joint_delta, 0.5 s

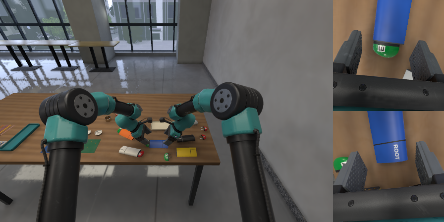R joints -12 50 91 23 35 87, 663 -39 63, 6 55 -83, 100 -8 2, 72. L joints -7 51 87 25 42 72, 674 82 65, 2 -60 -80, -99 8 -9, 71. Camera 57 -4 716, 80 -4 -59, -5 -100 0

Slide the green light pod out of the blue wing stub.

R501520496509486488503 L500518499508485489493
